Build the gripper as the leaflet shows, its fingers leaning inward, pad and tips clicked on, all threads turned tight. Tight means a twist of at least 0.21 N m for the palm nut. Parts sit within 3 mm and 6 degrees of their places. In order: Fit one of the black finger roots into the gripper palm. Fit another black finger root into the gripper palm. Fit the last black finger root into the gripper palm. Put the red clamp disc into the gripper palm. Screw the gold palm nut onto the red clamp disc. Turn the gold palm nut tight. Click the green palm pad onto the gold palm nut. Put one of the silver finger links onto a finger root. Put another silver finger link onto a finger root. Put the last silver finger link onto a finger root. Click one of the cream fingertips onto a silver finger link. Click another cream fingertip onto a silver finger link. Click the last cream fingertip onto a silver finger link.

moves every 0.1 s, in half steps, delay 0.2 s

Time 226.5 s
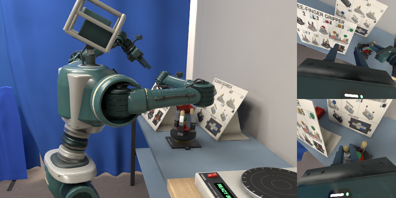C513 R542593629546565561580499440019e548559528 L499554664567570523533500406049e402550680

hold
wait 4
R502502500
hold
hold
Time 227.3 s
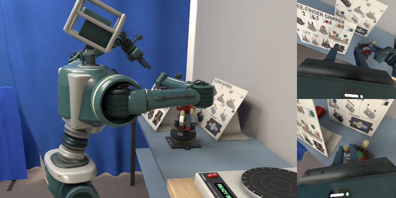C513 R541594629546564561580499440019e548560528 L500554664567570523533500406049e402550680

hold
R500508500
R500514498
R500516498
R500512500
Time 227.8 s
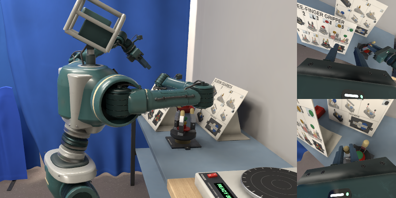C513 R541596629546565561580499440019e548560528 L499554664567570523533500406049e402550680

R498512500
R498512500500500502500
R500516500
R500518500
